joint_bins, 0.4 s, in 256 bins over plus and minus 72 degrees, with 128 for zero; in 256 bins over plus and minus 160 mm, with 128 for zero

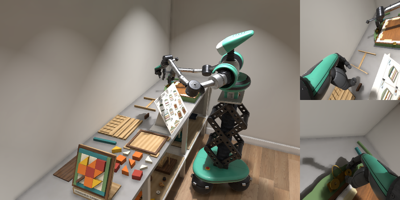R joints 58 22 -44 56 10 -85 80, 651 -311 74, 1 1 -100, 50 -87 -1, 17, tips 14 31 124, 24 63 125, 7 62 125, -10 41 58, -22 41 52. L joints 78 58 -48 98 84 -81 1, 532 237 350, 0 0 -100, -82 57 0, 20, tips 15 -22 124, 15 -71 125, 6 -43 74, -10 -41 66, -21 -39 60. Torso joints 302. Base. Camera -193 2071 1089, 37 -82 -43, -91 -41 0

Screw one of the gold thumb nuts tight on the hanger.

133 120 130 114 124 124 138 48 125 119 130 129 133 129 128 131 129 128 128 129 128 128 128 128 128 128 128 128 128 128 52 128 128 128 128 128 128 128 128 128 128 128 128 128 128 128 128 128 128 128
